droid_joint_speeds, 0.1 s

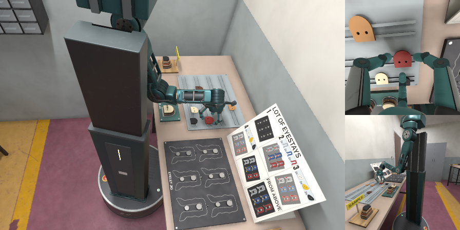R joints 92 14 94 39 -95 112, 135 -395 35, 0 0 -100, -96 28 0, 57, tips 0 -37 152, 31 18 152, -32 18 153. Torso joints 776. Base. Camera -618 -240 979, 60 4 -80, 19 -98 10

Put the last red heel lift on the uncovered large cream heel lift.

[0.00, -0.03, -0.15, -0.01, 0.14, -0.11, 0.66, 0.000, 0.055, 0.002, -0.054, -0.036, 0.000, 0.051, -0.029, 0.001, 0.000, 0.000, 0.000, 0.00]
